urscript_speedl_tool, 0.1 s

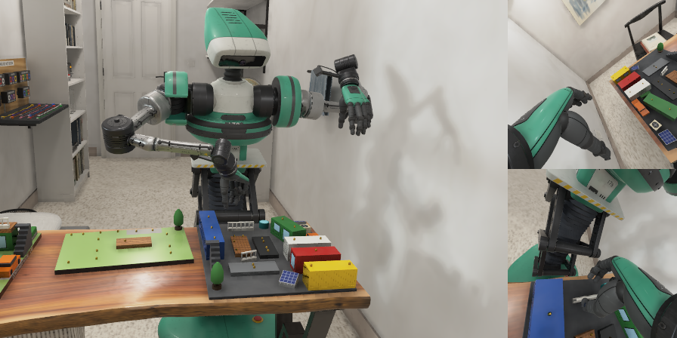R -56 476 1363, 0 100 1, 39 -1 92, 39, tips 15 20 125, 24 74 125, 6 74 125, -10 40 66, -21 39 59. L 308 211 1375, 0 100 0, -18 0 98, 96, tips 15 12 123, 21 -106 124, 4 -106 125, -13 -107 122, -28 -104 102. Base. Camera 1336, 1 25 97, 100 -5 0

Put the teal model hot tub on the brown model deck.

speedl(in_tool([-0.175, 0.124, 0.050, 0.01, -0.01, -0.11]), a=5) # right
rq_move(150) # right
set_thumb([0.000, 0.000, 0.000]) # right
set_index([0.000, 0.000, 0.000]) # right
set_middle([0.000, 0.000, 0.000]) # right
set_ring([-0.001, 0.011, 0.005]) # right
set_little([0.000, 0.000, 0.000]) # right
speedl(in_tool([0.000, 0.000, 0.000, 0.00, 0.00, 0.00]), a=5) # left
rq_move(0) # left
set_thumb([0.000, 0.000, 0.000]) # left
set_index([0.000, 0.000, 0.000]) # left
set_middle([0.000, 0.000, 0.000]) # left
set_ring([0.000, 0.000, 0.000]) # left
set_little([0.000, 0.000, 0.000]) # left
set_base([0.000, 0.000, 0.00])
